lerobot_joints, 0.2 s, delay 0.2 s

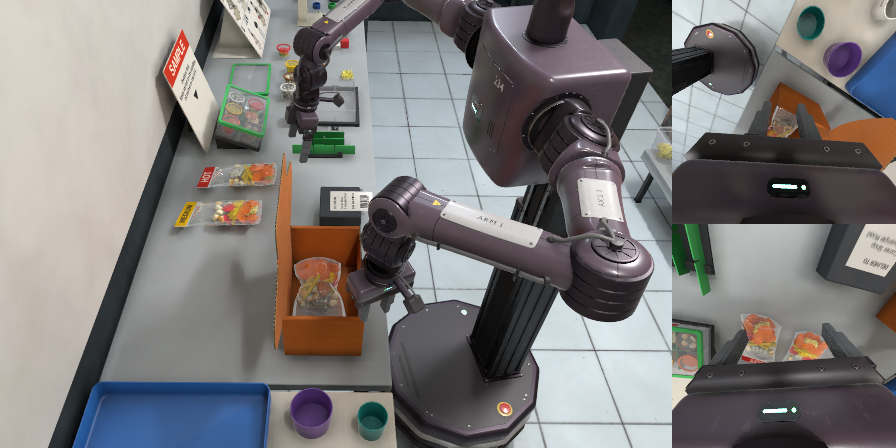R joints 99 67 -116 105 -63 -6 120, 482 -329 168, 18 3 -98, -13 99 0, 108. L joints 108 70 -110 117 -79 7 62, 418 288 242, 3 -9 -100, 96 27 0, 36. Torso joints 820. Base. Camera 610 867 1078, -14 -69 -71, -98 18 2
{"right_j1.pos": 99.2, "right_j2.pos": 66.7, "right_j3.pos": -115.5, "right_j4.pos": 105.1, "right_j5.pos": -63.2, "right_j6.pos": -6.1, "right_j7.pos": 119.5, "right_grip.pos": 98, "left_j1.pos": 107.6, "left_j2.pos": 69.5, "left_j3.pos": -109.6, "left_j4.pos": 116.6, "left_j5.pos": -79.4, "left_j6.pos": 6.5, "left_j7.pos": 62.3, "left_grip.pos": 33, "t1.pos": 820.1, "forward.pos": 0.0, "left.pos": 0.0, "turn_left.pos": 0.0}

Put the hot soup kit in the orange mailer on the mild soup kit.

{"right_j1.pos": 95.8, "right_j2.pos": 57.2, "right_j3.pos": -115.7, "right_j4.pos": 82.8, "right_j5.pos": -59.5, "right_j6.pos": 0.1, "right_j7.pos": 120.5, "right_grip.pos": 98, "left_j1.pos": 107.9, "left_j2.pos": 69.7, "left_j3.pos": -109.5, "left_j4.pos": 117.0, "left_j5.pos": -79.7, "left_j6.pos": 6.7, "left_j7.pos": 62.4, "left_grip.pos": 33, "t1.pos": 818.2, "forward.pos": -0.2, "left.pos": 0.1, "turn_left.pos": 0.0}
